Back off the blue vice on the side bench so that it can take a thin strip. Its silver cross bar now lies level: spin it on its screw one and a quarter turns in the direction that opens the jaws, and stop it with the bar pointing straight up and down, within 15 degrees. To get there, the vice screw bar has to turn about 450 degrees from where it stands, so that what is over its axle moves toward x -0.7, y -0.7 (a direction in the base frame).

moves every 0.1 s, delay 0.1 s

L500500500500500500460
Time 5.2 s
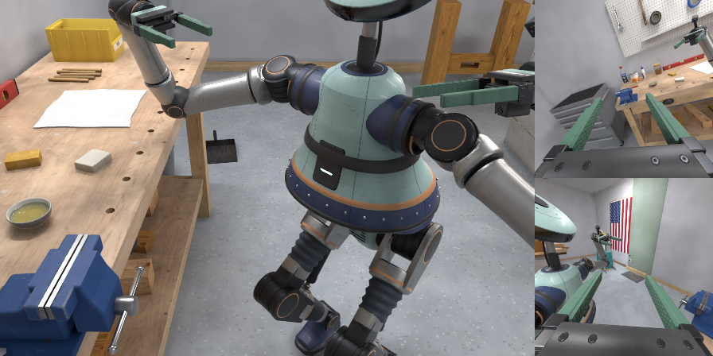C534 R463562470572506431430504428080e438625532 L555562398401506488491528596080e623624378

L495504499500500499460
L487510497501501498460
L477517493502502496460
L470523491502502495460
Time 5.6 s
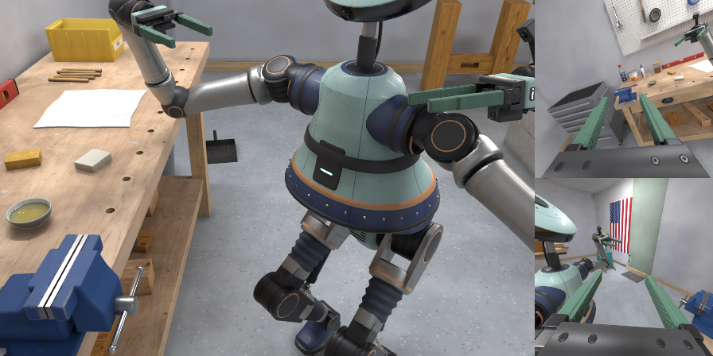C534 R463562470572506431430504428080e438625532 L551565397401508489492527596052e623625378

L463528490503502494460
L460530489503502493461
L459531488503502493500
L458532488503502493500
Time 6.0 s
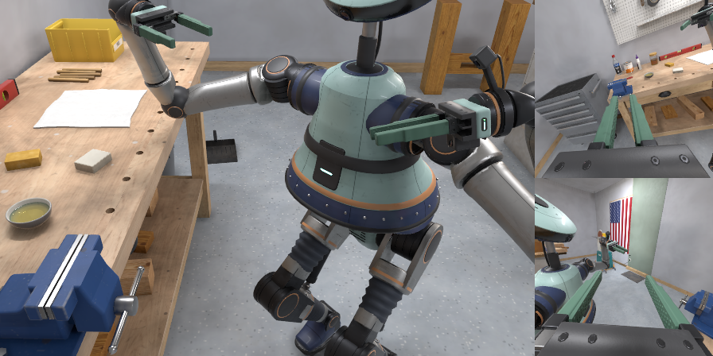C534 R463562470572506431430504428080e438625532 L535577392402519493498523597016e621629379

L457531488503503493500
L457530488503503493500
L457529487503502493500e483490489
L456528487503502492500e463502484
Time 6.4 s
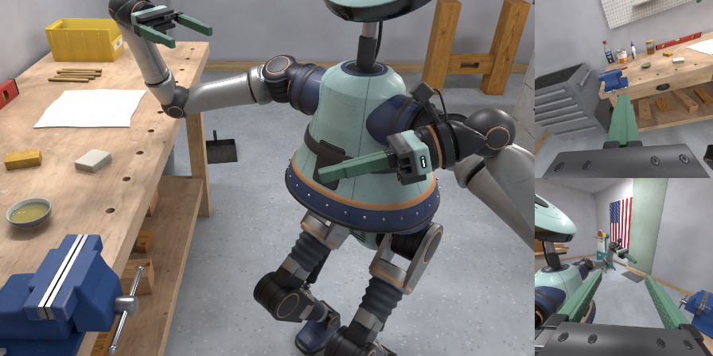C534 R463562470572506431430504428080e438625532 L516590387405530498504518598000e622625378

L456526488503503492500
L455527487503503492500
L454526487503502492500
L454524488503502492500
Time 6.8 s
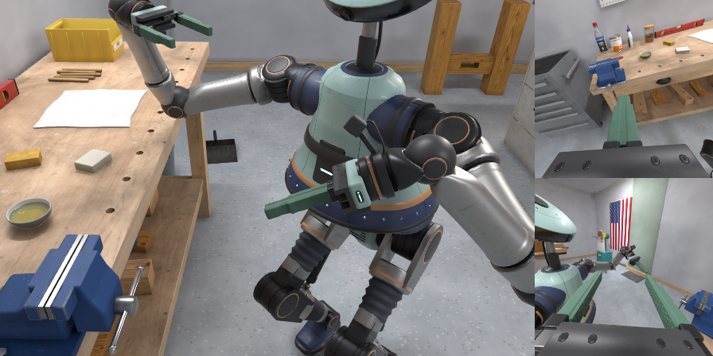C534 R463562470572506431430504428080e438625532 L496602381409541504510512599000e605627372

L453521487504502492500
L452519486504502491500
L454515487503502491500
L459510489502502492500
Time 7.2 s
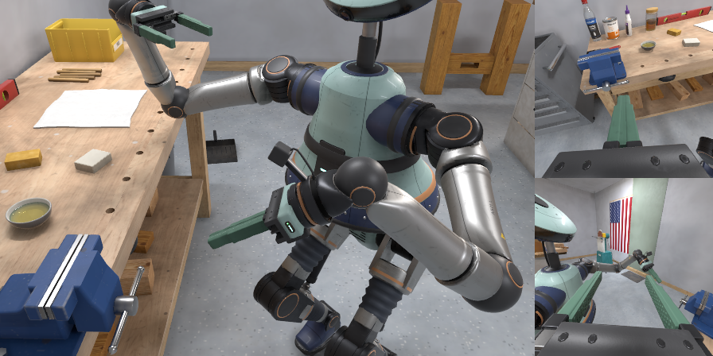C534 R463562470572506431430504428080e438625532 L476612376415552511515505599000e583627371

L467505491502502494500
L476501494502501496500
L486499496501500498500
L494499498500500499500
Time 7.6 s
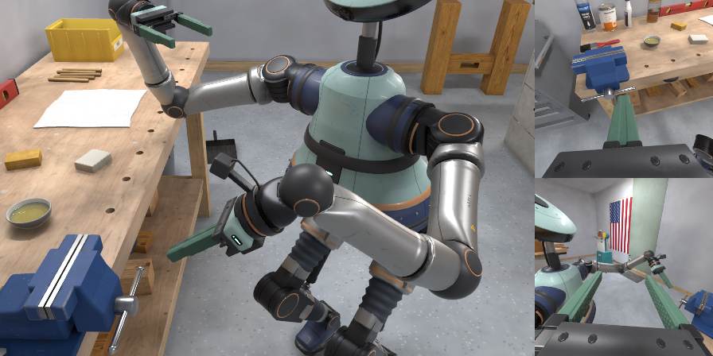C534 R463562470572506431430504428080e438625532 L463614373420558515518500598000e568622373

hold
hold
L499500500500500501500
L492503500501500504500
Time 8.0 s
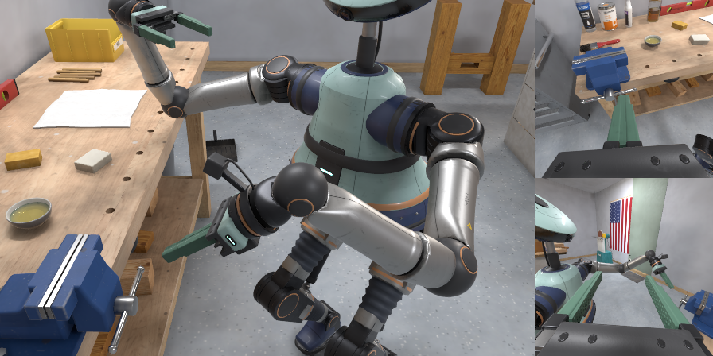C534 R463562470572506431430504428080e438625532 L462614372421559515519500598000e566621373

L484507500502500506500
L475511503502500509500
L470513505502500510500
L471516508502500510500
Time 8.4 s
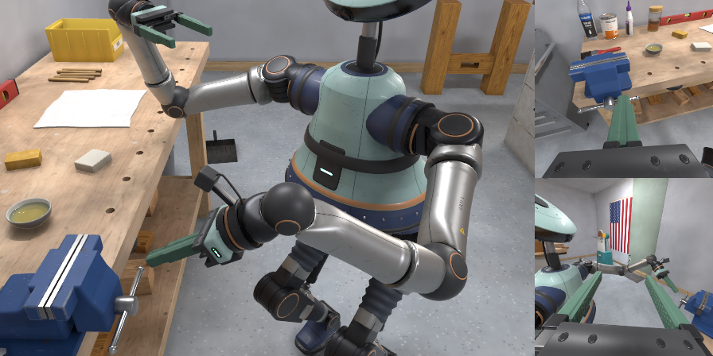C534 R463562470572506431430504428080e438625532 L454617373415550516519500598000e564625375

L474517509502501510500
L483517510501501508500
L491516510501502505500
L497521510500502500500
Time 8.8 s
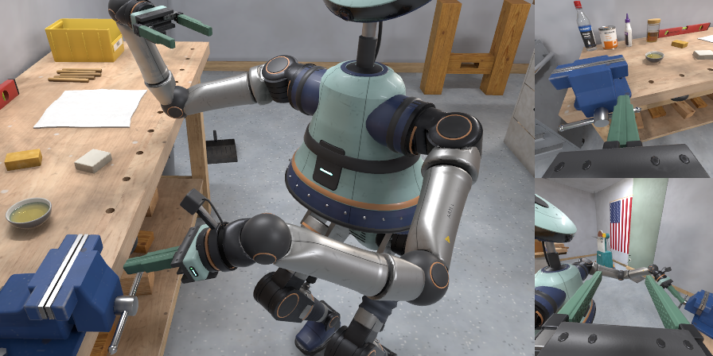C534 R463562470572506431430504428080e438625532 L445625377410539518520500598000e561633379

L499527507499501496500
L501531501499500495500
L502537494499499493500
L502537484499497493500
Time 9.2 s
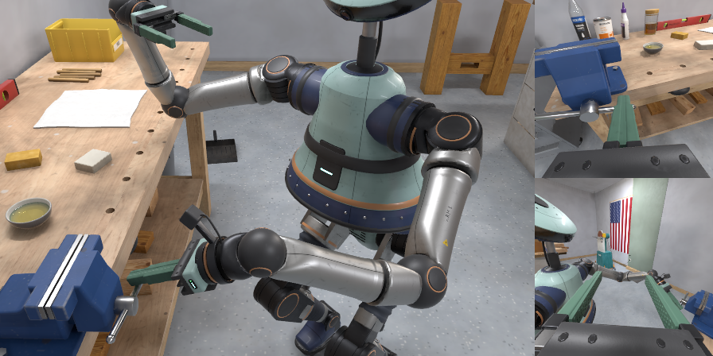C534 R463562470572506431430504428080e438625532 L444635378411542519521500598000e561637381

L503534476499495493500
L504526469500494494500
L504517463500492496500
L504504461500491498500
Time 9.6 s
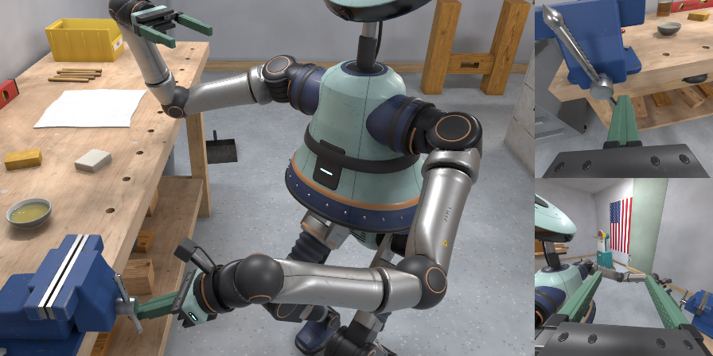C534 R463562470572506431430504428080e438625532 L444646368413548512514500599000e561638381

L504493460500491500500
L504483461500492502500e498491497
L504475464500492504500
L502468477500494505500
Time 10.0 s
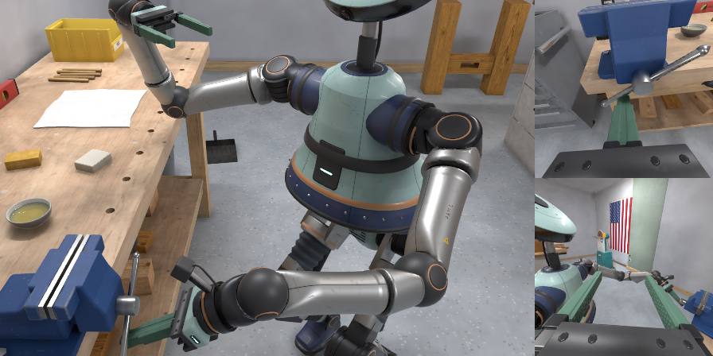C534 R463562470572506431430504428080e438625532 L446642354412547503504500600000e561635380

L501462487500497506500
L500459496500499507500
L499459506500501508500
L499461516499503508500
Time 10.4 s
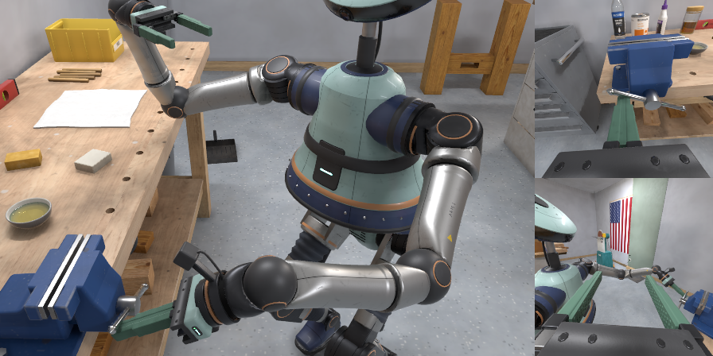C534 R463562469572506431430504428080e438625532 L446629351409541501501499600000e561632379

L499465525500505507500
L498476533501507505500
L498487537500508503500
L499500539500509501500
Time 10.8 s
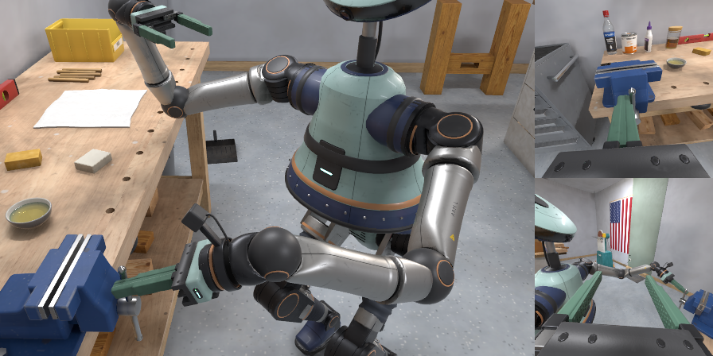C534 R463562469572506431430504428080e438624532 L446619361407535508508500600000e561631378

L499508541501509500500
L499518537501508497500
L500528528500506495500
L501535519499505494500
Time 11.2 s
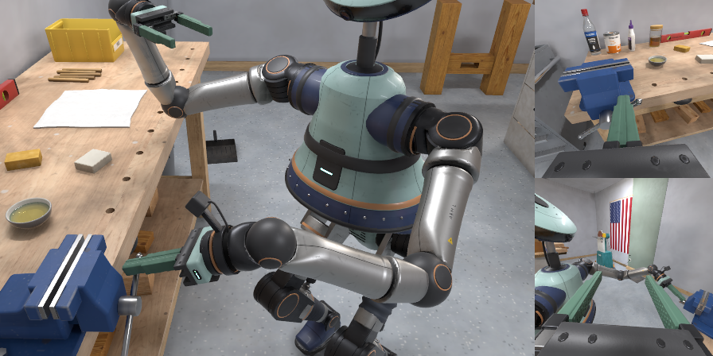C534 R463562470572506431430504428080e439625532 L445623375408536517518500598000e562634379

L501538511499503493500
L502539500499500492500
L503538490499498493500
L503534483500497494500
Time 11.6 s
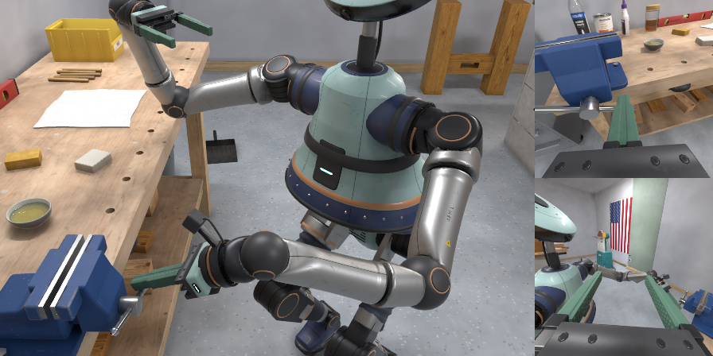C534 R463562470572506431430504428080e439625532 L445637377412544518520501598000e562638381

L504529479500496494500
L504521481500496495500
L503512484500497497500
L501505490500498498500
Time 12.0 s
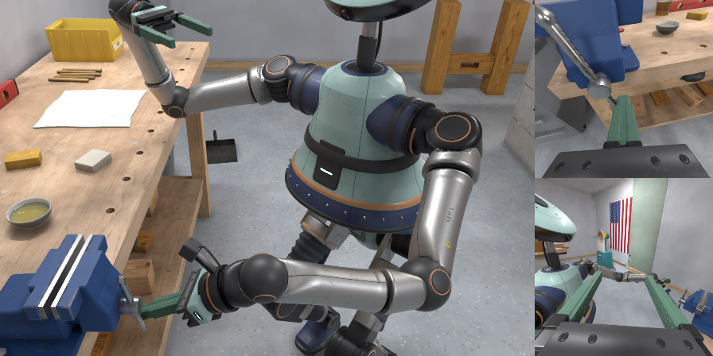C534 R463562470572506431430504428080e439625532 L446646370414549513515500599000e563639381

L501503496
hold
L500500500
L501499500
